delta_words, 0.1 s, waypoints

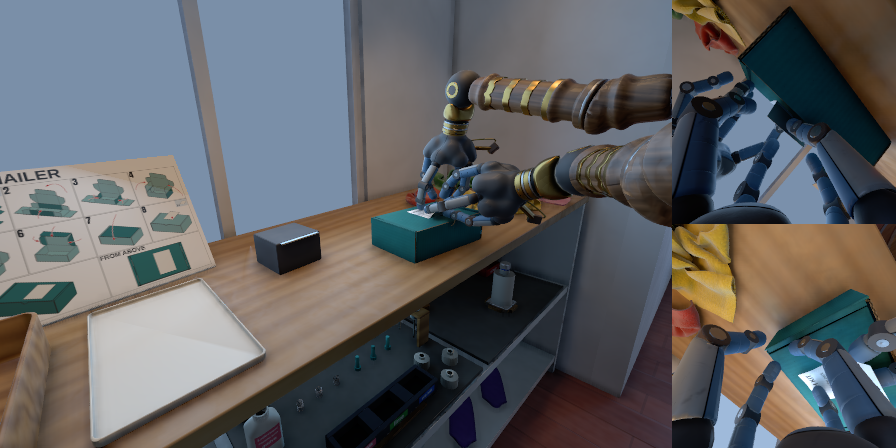R 284 204 857, -8 96 26, -75 11 -65, 112, tips 0 -48 179, 24 -1 181, -3 84 176, -19 0 179. L 266 194 730, -50 36 79, 19 93 -30, 23, tips 0 19 184, 65 0 179, 0 -24 179, -64 0 179. Base. Camera 305, -2 30 95, 100 6 0

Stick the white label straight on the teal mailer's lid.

R right 2 down 8 away 2 tipaway 1 cw 1 tipright 2 open 2t500501500i503500501m501501501r500500500 L left 2 down 3 away 3 tipaway 1 open 19t500516505i500500500m500496500r500500500 B500499500
